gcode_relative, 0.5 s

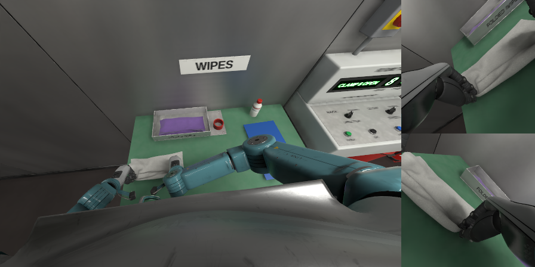R 300 82 22, 1 1 -100, 100 7 1, 0, tips 14 36 125, 24 47 125, 6 51 126. L 284 290 22, 1 0 -100, -100 -7 -1, 0, tips 14 -40 125, 24 -50 125, 6 -51 125. Base. Head -7 58. Camera 94 -8 667, 52 -6 -85, -12 -99 0

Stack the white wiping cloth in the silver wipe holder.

T2 G91 G1 X-0.4 Y-0.1 Z2.7 A0.0 B0.0 C0.0 S31.6
T2 M100 (thumb) -0.9 34.4 4.7
T2 M100 (index) 3.0 -28.8 3.2
T2 M100 (middle) 0.8 -24.7 2.8
